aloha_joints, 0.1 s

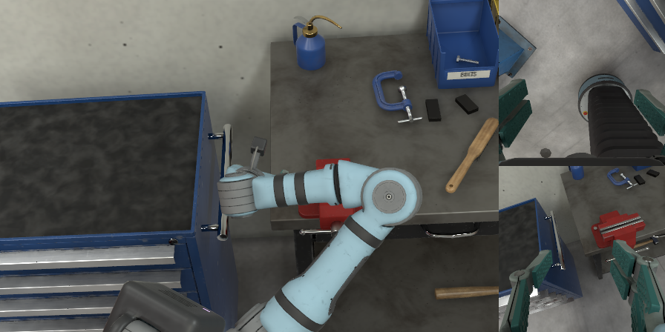R joints 24 126 142 82 -85 -67, 299 -446 1231, 47 -59 -65, -85 -49 -17, 73. L joints 68 0 46 0 -115 0, 552 212 1001, 0 0 -100, 0 -100 0, 120. Torso joints 370. Camera -507 213 2371, 54 -43 -73, -69 -72 -9
[1.195, 0.000, 0.808, 0.000, -2.002, 0.000, 1.00, 0.416, 2.197, 2.487, 1.423, -1.481, -1.178, 0.61, 0.370]

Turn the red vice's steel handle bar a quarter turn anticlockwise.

[1.197, 0.000, 0.804, -0.001, -2.001, 0.001, 1.00, 0.224, 2.093, 2.482, 1.357, -1.614, -0.934, 0.46, 0.370]
